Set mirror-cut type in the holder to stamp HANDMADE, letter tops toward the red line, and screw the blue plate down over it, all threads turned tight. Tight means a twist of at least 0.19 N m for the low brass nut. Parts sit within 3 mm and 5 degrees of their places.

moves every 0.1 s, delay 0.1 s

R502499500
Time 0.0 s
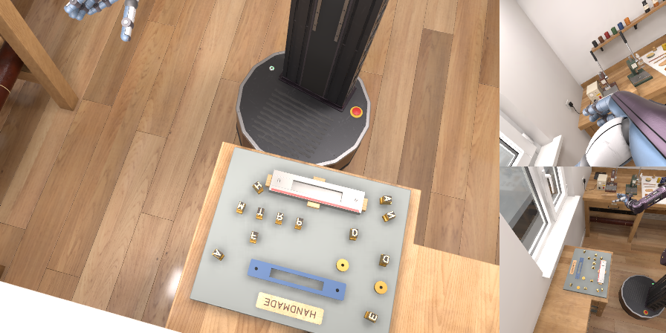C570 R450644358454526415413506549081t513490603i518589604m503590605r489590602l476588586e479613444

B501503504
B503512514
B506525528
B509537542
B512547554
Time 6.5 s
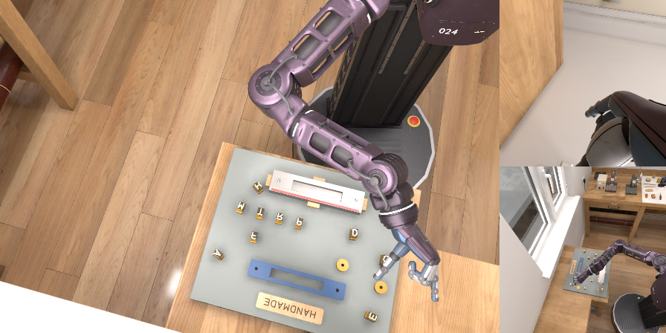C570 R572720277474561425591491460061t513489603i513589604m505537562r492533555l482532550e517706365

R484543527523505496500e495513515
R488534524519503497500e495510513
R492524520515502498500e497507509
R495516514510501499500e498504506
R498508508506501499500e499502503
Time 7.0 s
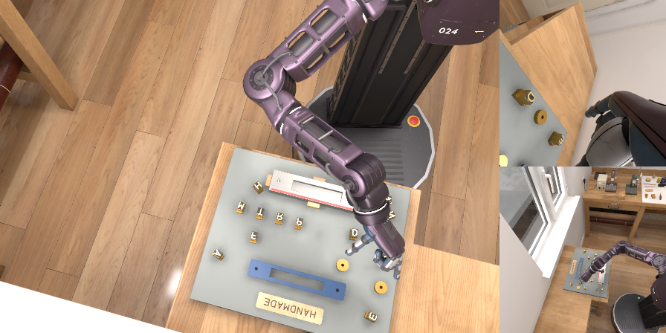C570 R565737288474582449589499454061t513489603i513589604m505537562r492533555l482532550e515710371

hold
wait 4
R502499501
hold
hold
hold
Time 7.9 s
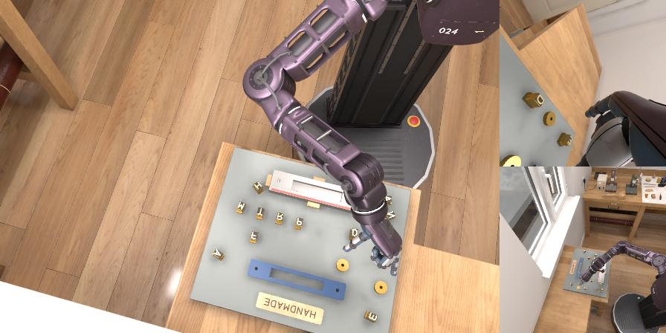C570 R565738289474583451589500454061t513489603i513589604m505537562r492533555l482532550e515711371

R502501497t500509501i500491501
R502504492t500512501i500489501
R503507486t500514501i500486501
R504510482t500512500i500487500
R504511479t500512500i500487500
R504512478t500505500i500496500
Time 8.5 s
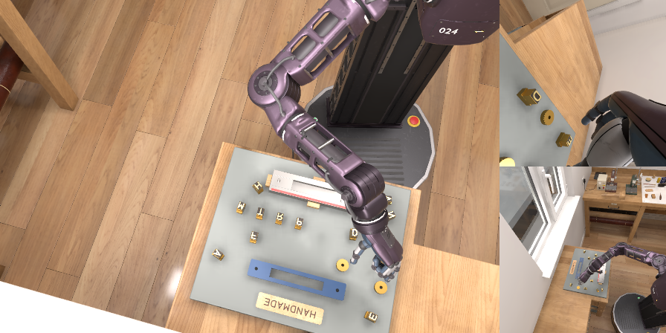C570 R566741283474583451589500454034t513507605i513570605m505537562r492533555l482532550e519712367

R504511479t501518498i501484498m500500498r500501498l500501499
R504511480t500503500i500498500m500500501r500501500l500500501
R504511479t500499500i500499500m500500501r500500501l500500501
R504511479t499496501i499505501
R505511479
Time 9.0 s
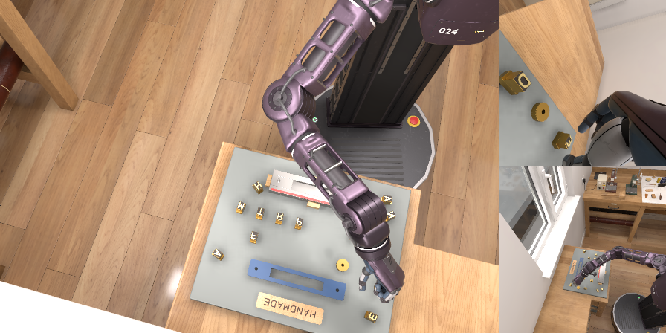C570 R568747272474583451589500454022t513515604i513562605m505536562r492534556l482533550e527714360

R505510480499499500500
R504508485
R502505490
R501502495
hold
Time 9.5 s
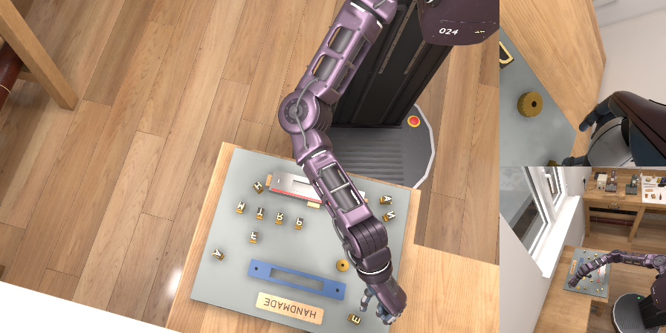C570 R569752264475583450589500455023t512515605i513564606m505537563r492534556l482533550e533714356

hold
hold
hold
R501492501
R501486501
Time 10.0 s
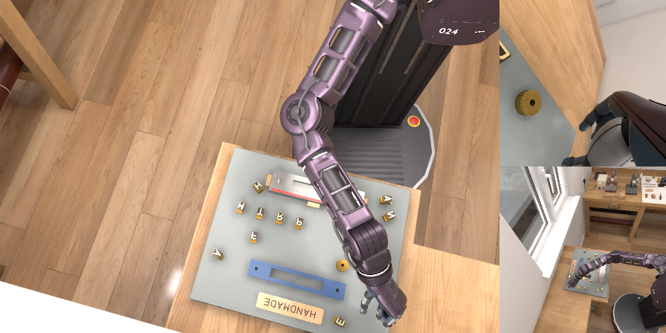C570 R569751264475583450589500455023t512515605i513564606m505537563r492534556l482533550e533714355

R501482501
R501485501
R501489501
hold
hold
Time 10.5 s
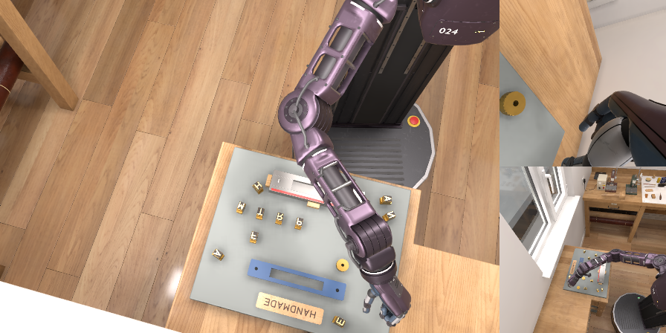C570 R569745264475583450589500455023t512515605i513564606m505537563r492534556l482533550e532712355

hold
R501497501
R501490501e500490500
R501481501e500481500
R501476501e500475500
R501477501e500476500
